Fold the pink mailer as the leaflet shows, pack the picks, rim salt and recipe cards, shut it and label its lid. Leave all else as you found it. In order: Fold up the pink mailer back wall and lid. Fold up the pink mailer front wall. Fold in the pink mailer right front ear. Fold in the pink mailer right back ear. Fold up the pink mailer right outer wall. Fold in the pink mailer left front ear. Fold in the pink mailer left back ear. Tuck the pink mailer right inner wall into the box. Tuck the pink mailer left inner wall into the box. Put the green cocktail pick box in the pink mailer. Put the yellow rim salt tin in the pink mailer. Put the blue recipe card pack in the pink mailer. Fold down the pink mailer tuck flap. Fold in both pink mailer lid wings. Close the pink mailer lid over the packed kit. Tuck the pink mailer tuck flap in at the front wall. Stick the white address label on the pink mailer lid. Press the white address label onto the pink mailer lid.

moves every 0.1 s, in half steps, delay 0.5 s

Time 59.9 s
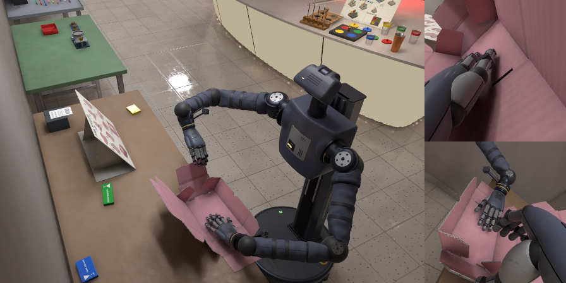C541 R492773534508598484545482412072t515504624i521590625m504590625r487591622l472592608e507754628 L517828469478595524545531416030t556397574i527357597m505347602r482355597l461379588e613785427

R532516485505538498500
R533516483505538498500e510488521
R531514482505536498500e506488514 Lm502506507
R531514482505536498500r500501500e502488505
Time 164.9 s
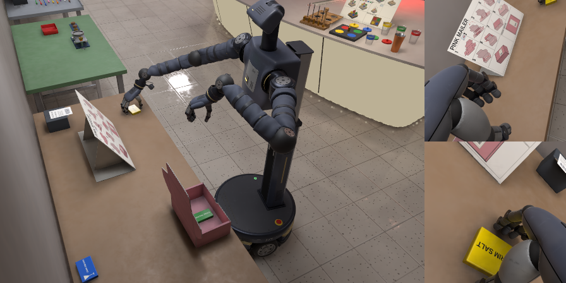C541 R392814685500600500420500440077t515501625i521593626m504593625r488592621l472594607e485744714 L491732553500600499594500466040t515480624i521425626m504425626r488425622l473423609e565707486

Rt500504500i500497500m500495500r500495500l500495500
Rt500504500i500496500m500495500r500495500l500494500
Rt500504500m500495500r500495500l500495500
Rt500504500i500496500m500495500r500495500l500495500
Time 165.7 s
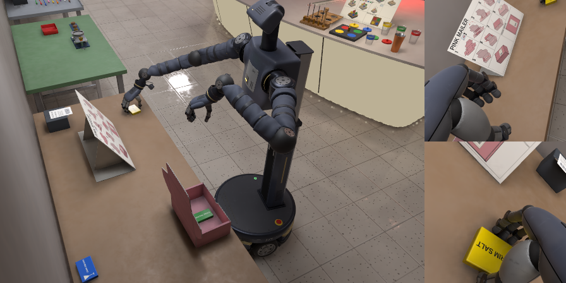C541 R392814685500600500420500440059t515510624i521586626m504582625r488580621l472578609e485744714 L491732553500600499594500466040t515480624i521425626m504425626r488425622l473423609e565707486

Ri500495500l500495500
Ri500495500l500495500
Rt500504500i500498500m500499500l500507500
Rt500511499i500496499m500497499r500499500
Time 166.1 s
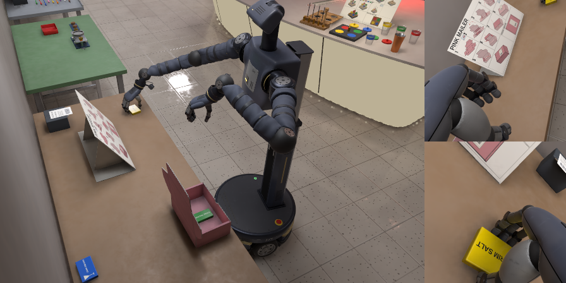C541 R392814685500600500420500440056t515509625i521581626m504578625r488578622l472572609e485744714 L491732552500600499594500466040t515480624i521425626m504425626r488425622l473423609e565707486

Rt501518498i500493499m500495499r500498500
Rt501519498i500491498
Rt501519498i500488498m500494499r500498500l500499500
Rm500493499r500498500
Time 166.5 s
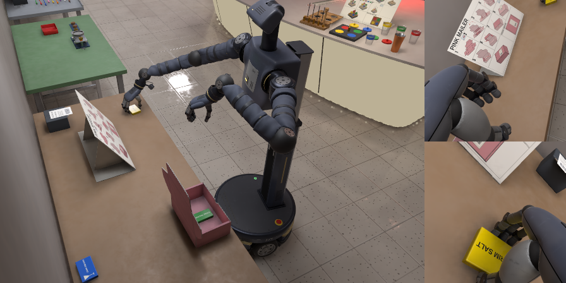C541 R392814685500600500420500440055t515509625i521578626m504580625r488580621l472566609e485744714 L491732552500600499594500466040t515480624i521425626m504425626r488425622l473423609e565707486

R500498500
R500486500r500498500
R500470500
R500448500
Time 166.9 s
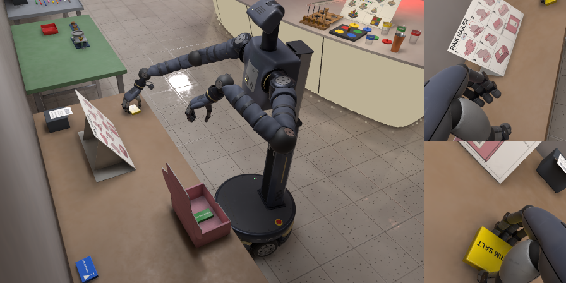C541 R392814685500600500420500440051t515512624i521578625m504578625r488579622l472574609e485744714 L491732553500600499594500466040t515480624i521425626m504425626r488425622l473423609e565707486

R502430499
R500418500
R500412500
R500410500
R502410499e498458522
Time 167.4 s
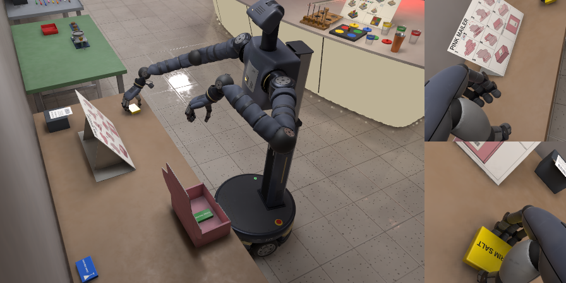C541 R392810685500600500420500440051t515512624i521578625m504578625r487578622l472574609e486742717 L491732553500600499594500466040t515480624i521425626m504425626r488425622l473423609e565707486

R505410497
R512410495
R529414485500498498500
R545418477500496498500
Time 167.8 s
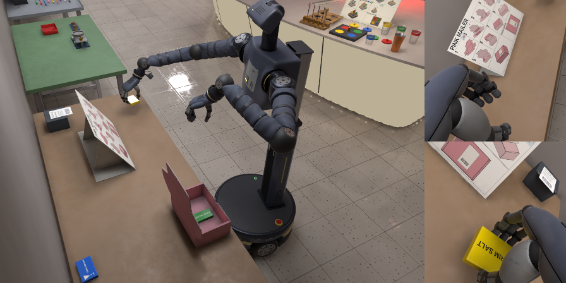C541 R392792685500600500420500440051t515512624i521578625m504578625r487578622l472574609e486735723 L491732553500600499594500466040t515480624i521425626m504425626r488425622l473423609e565707486

R557424469500494500500
R562428466500494500500
R562428466498494500500
R562428466499494498500
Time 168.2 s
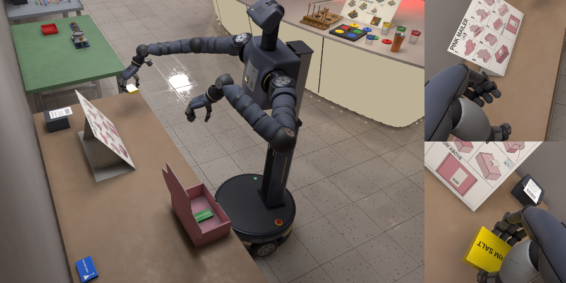C541 R394773684500600500420500440051t515512624i521578625m504578625r487578622l472574609e487727728 L491732553500600499594500466040t515480624i521425626m504425626r488425622l473423609e565707486

R563428464500494498500
R563428464500494500500
R563430464498492500500
R565434463499492498500e502472507
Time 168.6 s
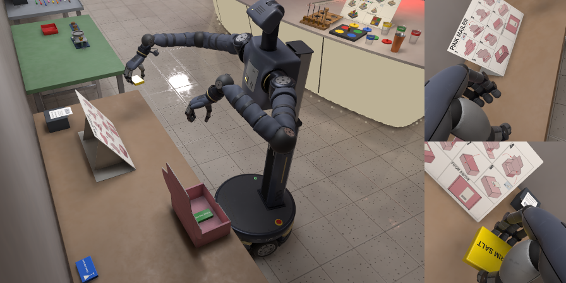C541 R407757677499600500422500437051t515512624i521578625m504578625r487578622l472574609e492722734 L491732553500600499594500466040t515480624i521425626m504425626r488425622l473423609e565707486

R573450459500492498500e504478507
R581468457500492498500
R586484454500492498500
R587494452498492500500
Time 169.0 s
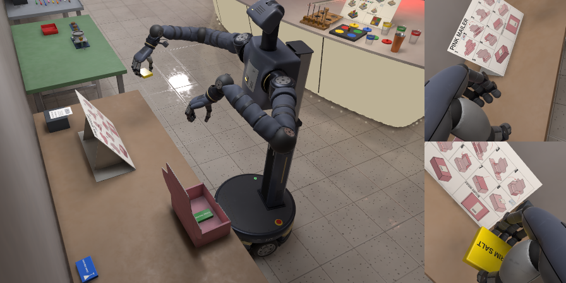C541 R420741670499600500425500434051t515512624i521578625m504578625r487578622l472574609e494718737 L491732552500600499594500466040t515480624i521425626m504425626r488425622l473423609e565707486

R587500450498492500500
R589500453500492498500
R589498453500492498500
R582500455500492500500
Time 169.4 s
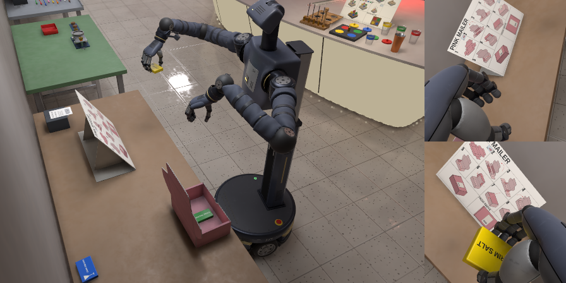C541 R437732661500600500429500429051t515512624i521578625m504578625r487578622l472574609e495714739 L491732552500600499594500466040t515480624i521425626m504425626r488425622l473423609e565707486

R551500472
R517498490
hold
R498500501499498498500
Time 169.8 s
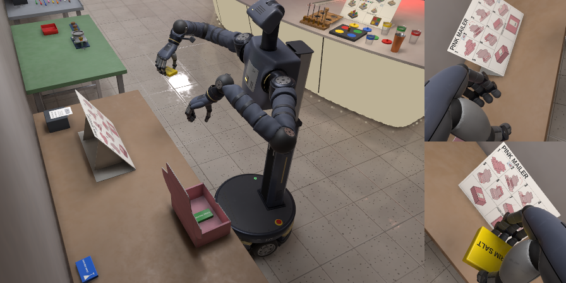C541 R456731651500600500433500425051t515512624i521578625m504578625r487578622l472574609e495714739 L491732553500600499594500466040t515480624i521425626m504425626r488425622l473423609e565707486

Rt500519498m501494499r500497499
R500500500500500500500
hold
hold
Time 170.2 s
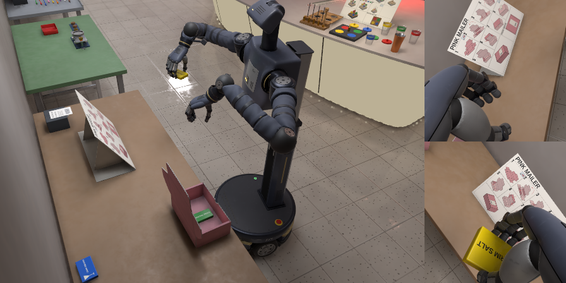C541 R465731646499600500436500424051t515512624i521578625m504578625r487578622l472574609e494714738 L491732552500600499594500466040t515480624i521425626m504425626r488425622l473423609e565707486

B500500504
B500500512
B500500521
B500500529
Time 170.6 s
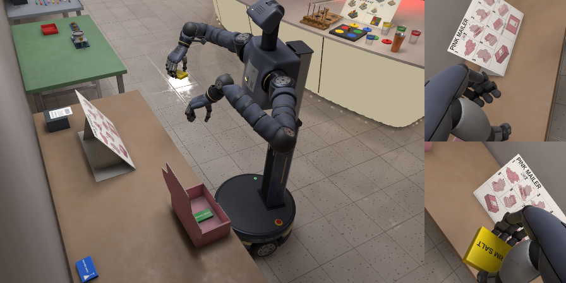C541 R465731646500600500436500423051t515512625i521577625m504578625r487578621l472574609e494714738 L491732553500600499594500466040t515480624i521425626m504425626r488425622l473423609e565707486

R501498496 L503500497 B500500537
B500500545
B500500552
B500500558
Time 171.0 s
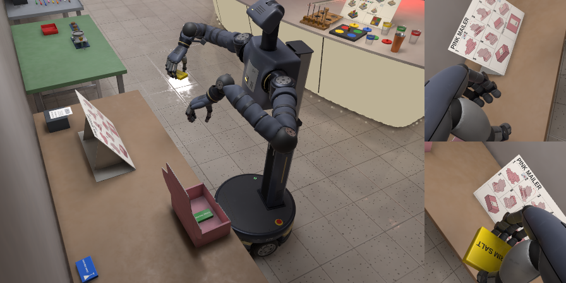C541 R464732644500600500438500422051t515512625i521577625m504578625r487578621l472574609e490714735 L493732551500600499595500468040t515480624i521425626m504425626r488425622l473423609e569707486

L501500498 B500500564
B500500570
R501500498 B500500574
B500500577
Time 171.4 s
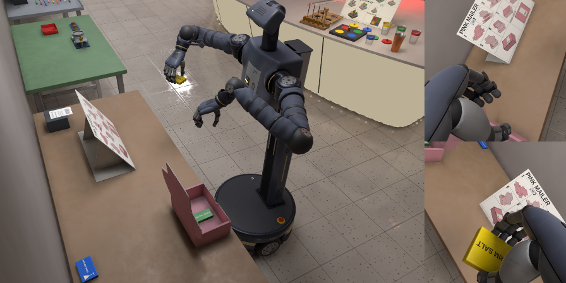C541 R463731629500600500447500415051t515512625i521577625m504578625r487578621l472574609e477714722 L503732541500600499598500479040t515480624i521425626m504425626r488425622l473423609e588707486

B500500580
B500500582
R503498500 B500500583
B500500583
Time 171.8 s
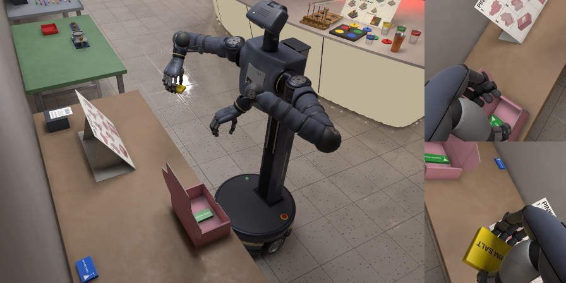C541 R465731606500600500465500406051t515512625i521577625m504578625r487578621l472574609e460714699 L521732527500600499600500499040t515480624i521425626m504425626r488425622l473423609e617707490

B500500583
B500500581
B500500578
B500500574
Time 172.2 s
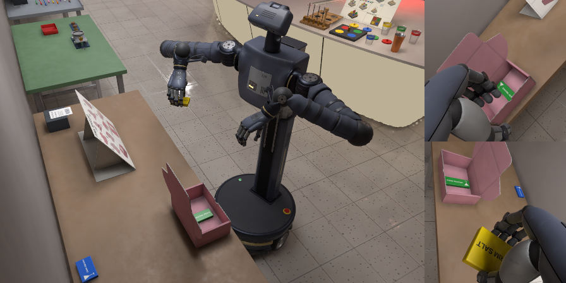C541 R473732579500600500489500401051t515512625i521577625m504578625r487578621l472574609e446714667 L547732516500600500597500523040t515480624i521425626m504425626r488425622l473423609e649707503

B500500570
B500500565
B500500560
R498500501 B500500553
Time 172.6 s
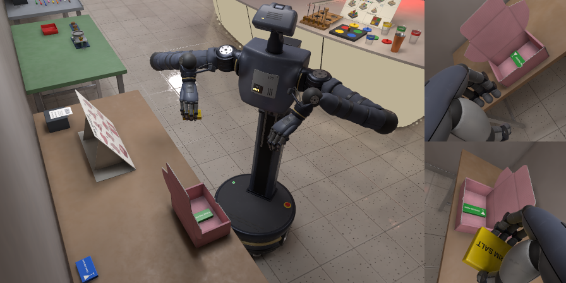C541 R488731554500600500513500401051t515512625i521577625m504578625r487578621l472574609e440714633 L575732511500600500589500546040t515480624i521425626m504425626r488425622l473423609e677707524

B500500546
R498500502 B500500538
B500500531
L498500500 B500500523
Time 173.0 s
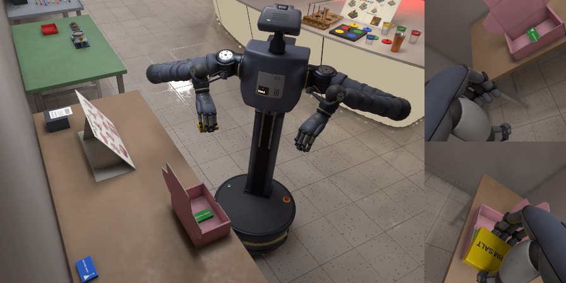C541 R505731537500600500533500406051t515512625i521577625m504578625r487578621l472574609e441714605 L599732512500600500577500564040t515480624i521425626m504425626r488425622l473423609e695707545

R498498500 B500500514
R496498501 L496500501
hold
hold
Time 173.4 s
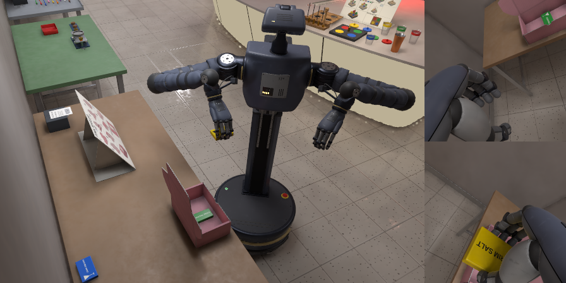C541 R518732528500600500546500411051t515512625i521577625m504578625r487578621l472574609e445714589 L614732516500600500568500573040t515480624i521425626m504425626r488425622l473423609e704707559

hold
hold
hold
R478500468
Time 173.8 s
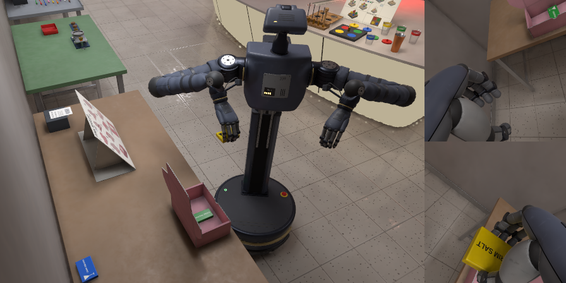C541 R521731526500600500549500413051t515512625i521577625m504578625r487578621l472574609e446714586 L618732517500600500565500576040t515480624i521425626m504425626r488425622l473423609e706707562

R454500435
R444504422500502500500
R447512424
R456534435
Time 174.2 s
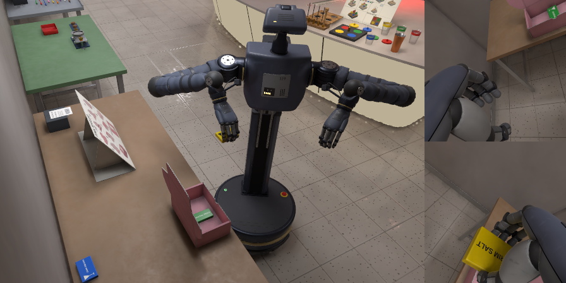C541 R521731526500600500549500413051t515512625i521577625m504578625r487578621l472574609e446714586 L618732517501600500566500576040t515480624i521425626m504425626r488425622l473423609e706707562

R466558450
R473576461
R476584467
R478586470
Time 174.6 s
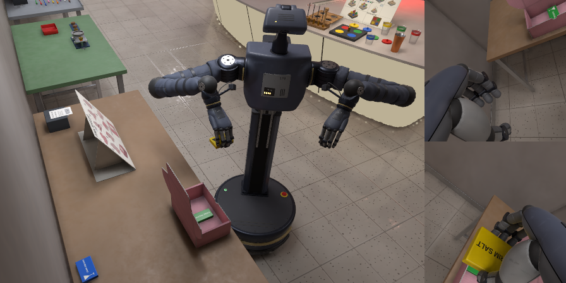C541 R512732513500600500548500412051t515512625i521577625m504578625r487578621l472574609e447716584 L617732517501600500566500575040t515480624i521425626m504425626r488425622l473423609e706707562

R480588470500502500500
R480586470
R478586470e506522499
R478586470m499494499r501498500
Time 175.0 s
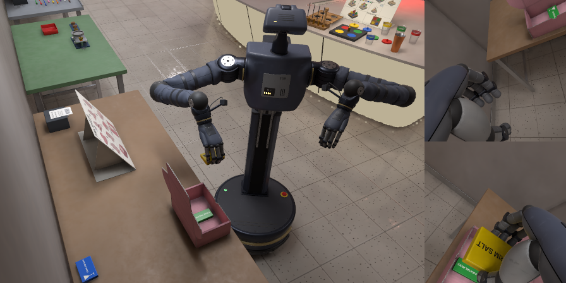C541 R505743503500600500548500412051t515512625i521577625m504578625r487578621l472574609e447720584 L618732517501600500566500575040t515480624i521425626m504425626r488425622l473423609e706707562

R478584470
R479578474
R479570478
R478558482
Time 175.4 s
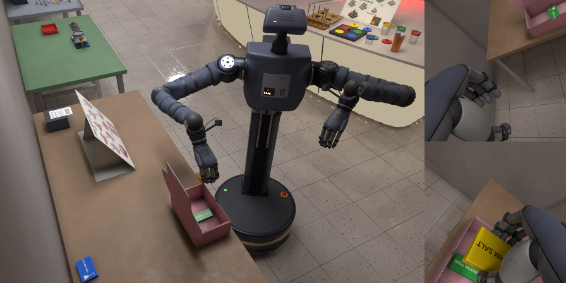C541 R501762496500600501547500412051t515512625i521577625m504578625r487578621l472574609e449726584 L618732517501600500566500576040t515480624i521425626m504425626r488425622l473423609e706707562

R480546486
R487526493498502502500
hold
R500498500
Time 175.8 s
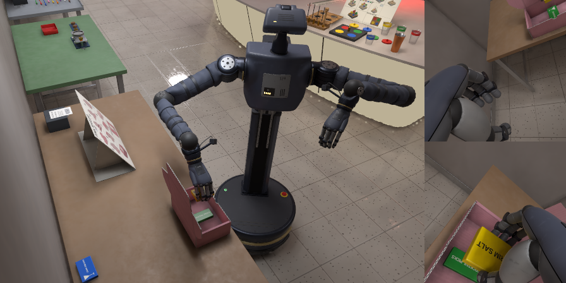C541 R495782489500600501547500412051t515512625i521577625m503578625r488578621l472574609e452733582 L618732517501600500566500576040t515480624i521425626m504425626r488425622l473423609e706707562

hold
hold
hold
R502498500
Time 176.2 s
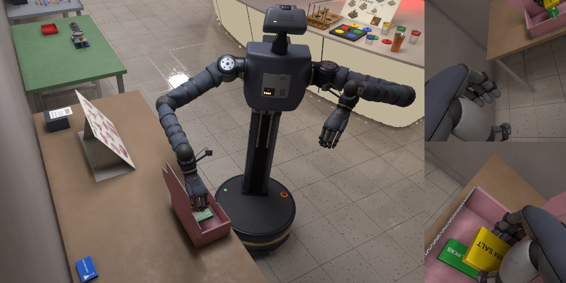C541 R492791486500600500547500412051t515512625i521577625m503578625r488578621l472574609e453736582 L617732517501600500566500576040t515480624i521425626m504425626r488425622l473423609e706707562

hold
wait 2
R502522498
R502548496
R502560498
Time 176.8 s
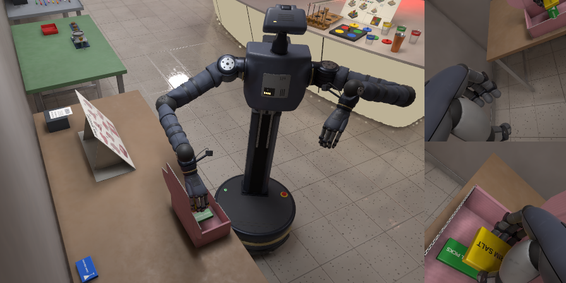C541 R492790486499600500547500412051t515512625i521577625m503578625r488578621l472574609e453736582 L618732517501600500566500576040t515480624i521425626m504425626r488425622l473423609e706707562

R500558500
R500550502
R498540502
R500528500
R500520500t500515498i499492499m501496499r500499500
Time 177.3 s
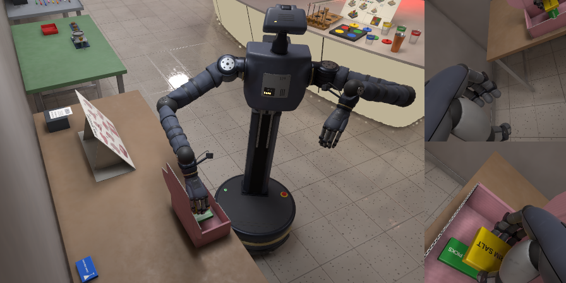C541 R492797486500600500547500412051t515512625i521577625m503578625r488578621l472574609e455739581 L618732517501600500566500576040t515480624i521425626m504425626r488425622l473423609e706707562

R500510500t500505500i500497500m500499500
Rt500499500i500501500m500501500r500501500l500501500
Rt500498500i500502500m500502500r500502500l500503500
R500498500t500497500i500503500m500503500r500504500l500504500
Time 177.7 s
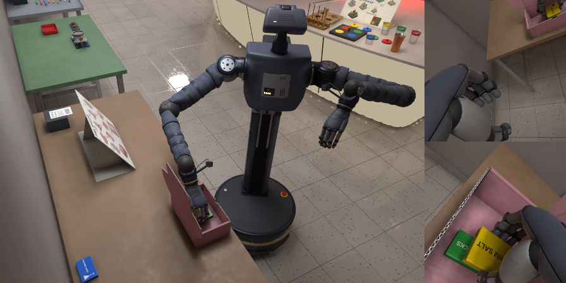C541 R492807486500600500547500412051t515512625i521577625m503578625r488578621l472574609e457743581 L618732517501600500566500575040t515480624i521425626m504425626r488425622l473423609e706707562

Rt500496500i500504500m500504500r500505500l500505500
Rt500490500i500512500m500512500r500513500l501514499
Rt500492500i500512500m500512500r500512500l501515499
hold
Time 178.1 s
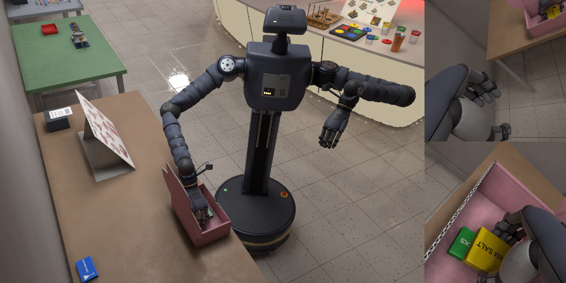C541 R492809486500600500547500412054t515510625i521579625m504579625r488578621l472574609e457743580 L618732517501600500566500575040t515480624i521425626m504425626r488425622l473423609e706707562

hold
R500498500l500503499
R500484500e494486499
R500464500
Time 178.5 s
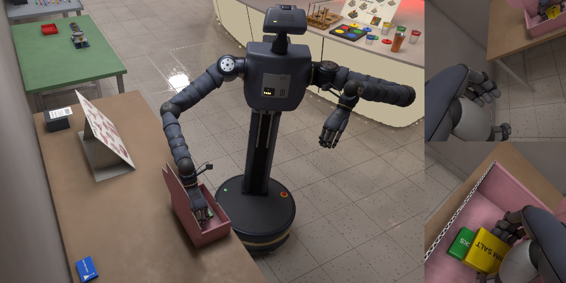C541 R492809486499600500547500412070t515503625i521587626m504587626r488588622l472585609e457743580 L618732517501600500566500576040t515480624i521425626m504425626r488425622l473423609e706707562

R500442500t500501500
R502428502
R500416500
R500412502
